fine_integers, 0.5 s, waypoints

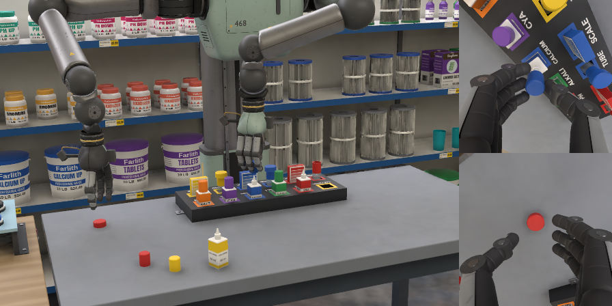R 268 -523 74, 1 -1 -100, -92 39 -1, 45, tips 0 -32 145, 23 31 147, 0 31 147, -23 31 147. L 306 -98 131, 0 -1 -100, -73 68 -1, 20, tips 0 19 145, 23 -15 146, 0 -18 148, -23 -15 146. Base. Camera 1908 -710 608, -92 31 -25, 33 94 -3
26833,-52321,7427,-17303,26176,-172,4501,0,-3214,14498,2303,3057,14693,0,3057,14677,-2303,3101,14666,30639,-9750,13092,-12586,28760,-102,1988,0,1917,14522,2303,-1516,14636,0,-1842,14767,-2303,-1486,14635,0,0,0

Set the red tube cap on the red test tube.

26985,-52083,7420,-17308,26174,-167,4559,0,-3247,14501,2303,3145,14685,0,3146,14669,-2303,3112,14659,30678,-9724,13119,-12590,28762,-99,471,0,1681,14443,2303,-1491,14654,0,-1370,14643,-2303,-1461,14654,-4,3,6
